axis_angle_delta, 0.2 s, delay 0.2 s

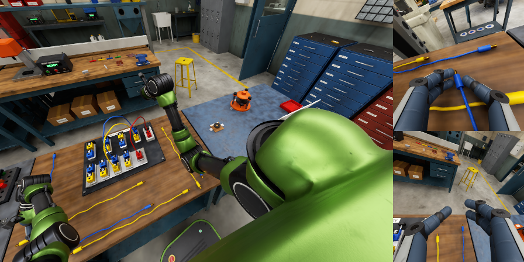R 748 -258 347, 80 -42 -44, -26 -89 38, 24, tips 0 -21 145, 12 20 147, -12 20 146. L 508 446 18, -86 3 -51, 25 90 -36, 14, tips 0 15 144, 12 -16 146, -12 -16 147. Base. Head -38 48. Camera 96 -48 732, 52 -41 -75, -61 -79 0

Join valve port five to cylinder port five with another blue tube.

right position: 0.1 0.0 0.0; rotation: -0.83 0.55 0.00 0.1; gripper: 2.4; thumb: 0.0 0.0 0.0; index: 0.0 0.1 -0.1; middle: 0.0 0.0 0.1
left position: 0.0 -0.1 -0.5; rotation: -0.99 -0.16 -0.03 0.5; gripper: 0.8; thumb: 0.0 0.0 0.1; index: 0.0 0.7 0.0; middle: 0.0 0.2 -0.1
base: 0.0 0.0 0.0
head: 0.1 0.0
